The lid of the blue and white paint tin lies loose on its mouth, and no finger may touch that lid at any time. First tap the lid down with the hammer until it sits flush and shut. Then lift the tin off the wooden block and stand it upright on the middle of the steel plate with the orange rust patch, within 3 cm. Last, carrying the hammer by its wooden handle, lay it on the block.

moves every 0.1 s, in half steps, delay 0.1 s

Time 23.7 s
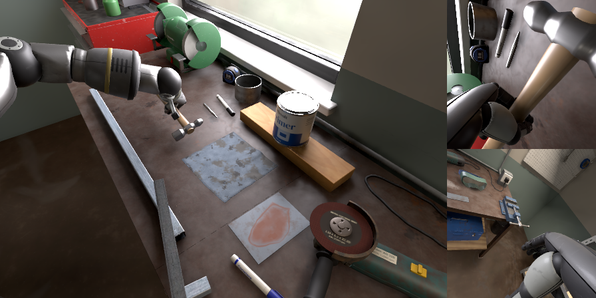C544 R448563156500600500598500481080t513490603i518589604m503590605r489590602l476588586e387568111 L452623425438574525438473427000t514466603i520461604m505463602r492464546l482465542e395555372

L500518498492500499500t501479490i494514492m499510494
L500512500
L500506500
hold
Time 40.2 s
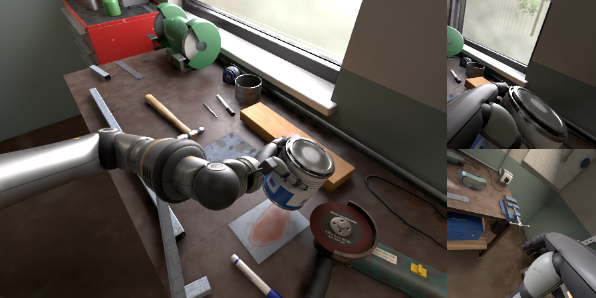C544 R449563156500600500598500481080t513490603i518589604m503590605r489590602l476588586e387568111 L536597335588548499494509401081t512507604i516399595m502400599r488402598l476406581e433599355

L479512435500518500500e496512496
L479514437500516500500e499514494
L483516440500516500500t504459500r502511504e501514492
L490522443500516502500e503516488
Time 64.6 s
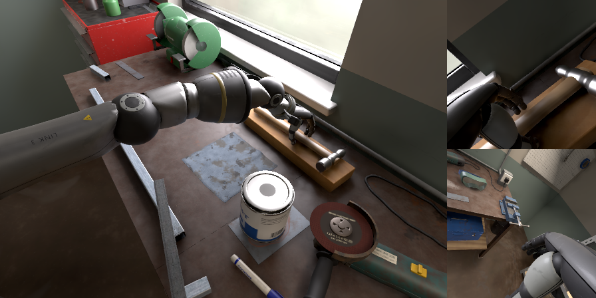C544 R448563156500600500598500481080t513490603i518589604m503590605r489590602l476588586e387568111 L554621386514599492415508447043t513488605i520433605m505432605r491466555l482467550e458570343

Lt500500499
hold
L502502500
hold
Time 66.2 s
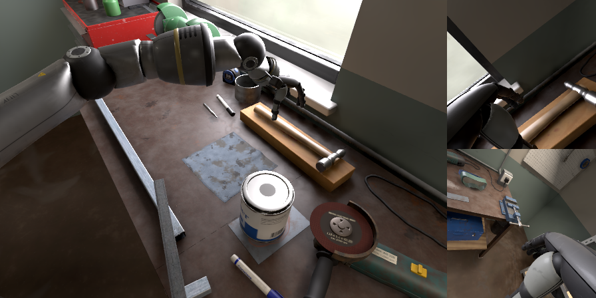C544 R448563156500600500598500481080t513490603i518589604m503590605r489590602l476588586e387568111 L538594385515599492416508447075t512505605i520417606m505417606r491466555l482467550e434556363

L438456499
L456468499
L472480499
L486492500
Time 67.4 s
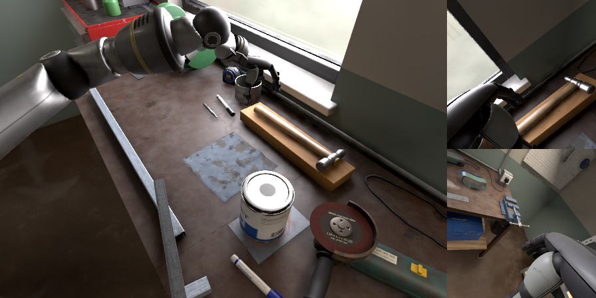C544 R448563156500600500598500481080t513490603i518589604m503590605r489590602l476588586e387568111 L522584384514599492415508447075t512505605i520417606m505417606r491466555l482467550e419561369

hold
hold
hold
hold
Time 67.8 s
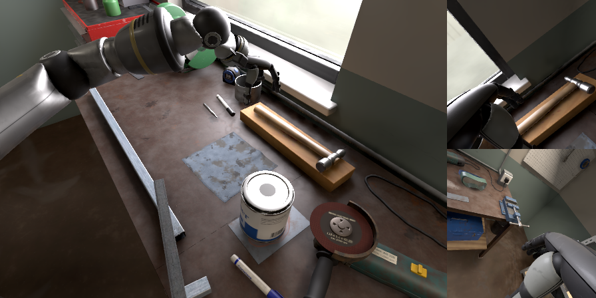C544 R448563156500600500598500481080t513490603i518589604m503590605r489590602l476588586e387568111 L522584384514599492415508447075t512505605i520417606m505417606r491466555l482467550e419561369

done
